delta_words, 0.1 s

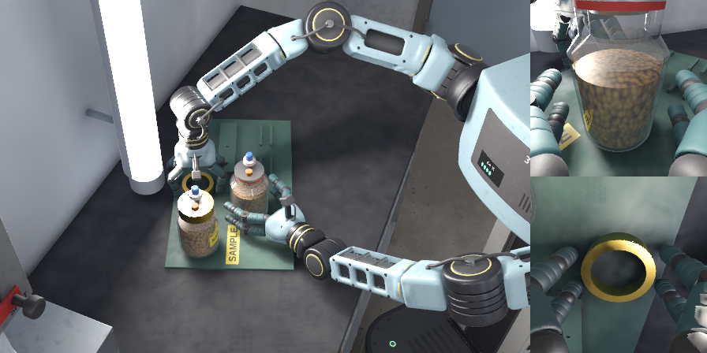R -126 1093 973, 0 100 0, -99 0 -13, 74, tips 19 -45 131, 19 45 131, -19 45 131, -19 -45 131. L -4 1066 908, -65 11 76, 76 0 65, 103, tips 19 60 131, 19 -60 131, -19 -60 131, -19 60 131. Base. Camera 1122, 1 74 67, 100 -2 0

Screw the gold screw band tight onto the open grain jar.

R right 0 close 9t500505500i500496500m500495500r500505500 L right 0 close 9t500495500i500504500m500504500r500496500 B500500500
